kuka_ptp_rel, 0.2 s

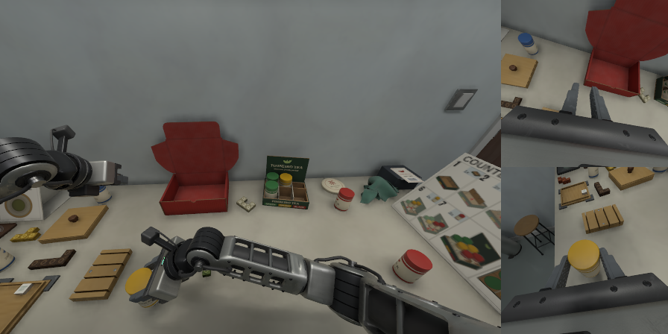R joints 36 3 -69 96 -134 54 -12, 331 215 916, 7 78 -62, 100 -9 0, 55. L joints 60 68 -55 118 -129 71 49, 522 301 1075, 70 1 -71, 1 -100 0, 22. Torso joints 467. Base. Camera 128 -11 1359, 82 -11 -56, -13 -99 0

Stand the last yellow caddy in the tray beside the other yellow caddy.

R: PTP_REL {A1 0.32, A2 0.45, A3 1.84, A4 4.87, A5 -4.09, A6 4.13, A7 6.55}
R: GRIP(49.7)
